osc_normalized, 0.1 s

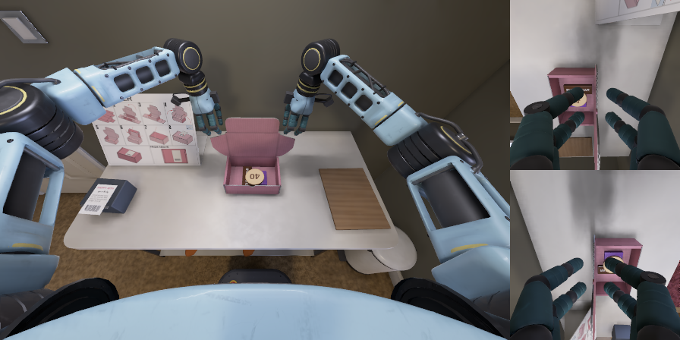R 581 -124 237, 2 14 -99, -100 1 -2, 27, tips 18 -23 131, 19 21 131, -19 21 131, -19 -21 131. L 584 140 237, 1 -14 -99, 100 -1 1, 28, tips 18 22 131, 19 -22 132, -19 -22 131, -19 22 131. Base. Head 0 55. Camera 127 0 635, 57 0 -82, 0 -100 0

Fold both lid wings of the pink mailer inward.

[0.003, -0.001, -0.025, 0.000, 0.000, 0.000, 0.51, 0.000, 0.008, -0.001, 0.000, -0.010, -0.001, 0.000, -0.010, -0.001, 0.000, 0.008, -0.003, 0.003, 0.001, -0.025, 0.000, 0.000, 0.000, 0.52, 0.000, 0.000, 0.000, 0.000, 0.015, -0.003, 0.000, 0.015, -0.003, 0.000, -0.012, -0.003, 0.000, 0.000, 0.000, 0.000, 0.000]
